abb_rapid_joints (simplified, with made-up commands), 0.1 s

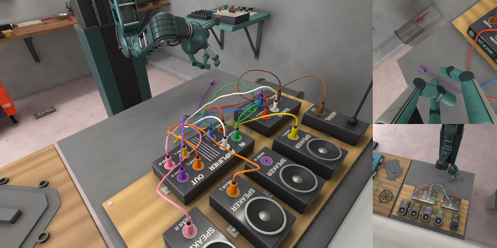R joints 4 -4 122 80 -112 92, 335 166 135, 12 57 -81, 44 -77 -47, 27, tips 0 29 107, 16 9 152, -16 9 153. Torso joints 706. Base. Camera 851 -366 436, -63 48 -61, 65 76 -8
MoveAbsJ [4.4,-4.0,121.9,79.9,-112.2,92.2], v10, fine, tool0;
g_MoveTo 27.4;
Set_thumb [0.0,29.4,106.6];
Set_index [16.0,9.2,152.2];
Set_middle [-15.7,9.1,152.8];
Set_torso [706.2];
Set_base [0.0,0.0,0.0];

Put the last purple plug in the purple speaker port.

MoveAbsJ [1.8,-5.4,113.1,81.7,-111.7,95.2], v400, fine, tool0;
g_MoveTo 26.8;
Set_thumb [0.0,29.1,106.7];
Set_index [16.0,9.1,151.9];
Set_middle [-16.2,9.3,152.2];
Set_base [-0.1,0.0,0.0];
